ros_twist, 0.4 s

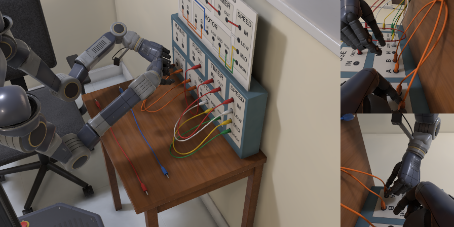R 615 101 117, 79 13 -60, -1 98 21, 11, tips 15 28 125, 16 65 125, 6 44 74, -10 40 66, -21 39 59. L 666 219 75, 75 -7 -65, -9 97 -21, 1, tips 15 -35 125, 16 -58 126, 7 -44 65, -10 -42 58, -22 -41 53. Base. Camera 137 -1064 1120, 27 67 -69, 91 -41 -3

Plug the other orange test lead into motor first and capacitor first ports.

right_twist: {linear: {x: 0.000, y: 0.000, z: 0.000}, angular: {x: 0.00, y: 0.00, z: 0.00}}
right_gripper: {position: 0.011}
right_thumb: {thumb_x: 0.000, thumb_y: 0.000, thumb_z: 0.000}
right_index: {index_x: 0.000, index_y: 0.000, index_z: 0.000}
right_middle: {middle_x: 0.000, middle_y: 0.000, middle_z: 0.000}
right_ring: {ring_x: 0.000, ring_y: 0.000, ring_z: 0.000}
right_little: {little_x: 0.000, little_y: 0.000, little_z: 0.000}
left_twist: {linear: {x: 0.007, y: -0.001, z: 0.001}, angular: {x: 0.00, y: 0.00, z: 0.00}}
left_gripper: {position: 0.000}
left_thumb: {thumb_x: 0.000, thumb_y: 0.000, thumb_z: 0.000}
left_index: {index_x: 0.000, index_y: 0.000, index_z: 0.000}
left_middle: {middle_x: 0.000, middle_y: 0.000, middle_z: 0.000}
left_ring: {ring_x: 0.000, ring_y: 0.000, ring_z: 0.000}
left_little: {little_x: 0.000, little_y: 0.000, little_z: 0.000}
cmd_vel: {linear: {x: 0.000, y: 0.000}, angular: {z: 0.000}}
